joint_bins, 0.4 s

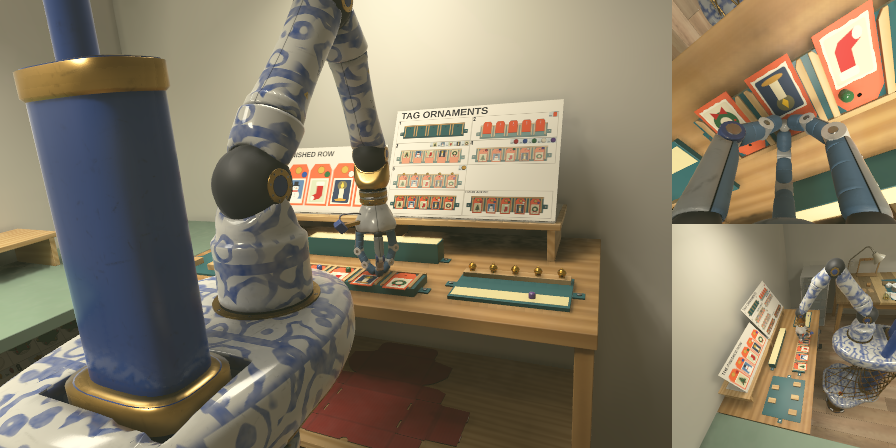R joints 8 33 7 120 -9 27 -24, 452 -9 883, 0 0 -100, 87 50 0, 9, tips 0 -11 146, 11 7 146, -12 7 146. Torso joints 585. Base. Camera -490 -428 1248, 85 47 -24, 46 -88 -9

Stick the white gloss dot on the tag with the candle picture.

128 128 128 128 128 129 128 27 128 125 128 132 130 129 124 130 129 128 128 128 128
